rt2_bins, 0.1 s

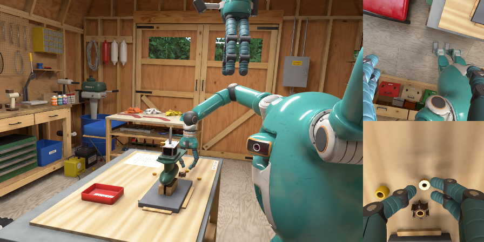R 381 -383 49, 2 1 -100, -98 20 -1, 20, tips 0 -19 145, 12 18 147, -12 18 147. L 305 316 504, 0 0 -100, 0 -100 0, 126, tips 0 75 145, 12 -74 147, -12 -74 147. Base. Camera 384 862 485, 3 -98 -17, -100 -4 5

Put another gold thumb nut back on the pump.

0 128 129 124 128 128 128 215 128 128 128 128 128 128 128 128 128 128 128 128 128 128 128 0 128 128 128 128 128 128 128 128 128 128 128 128
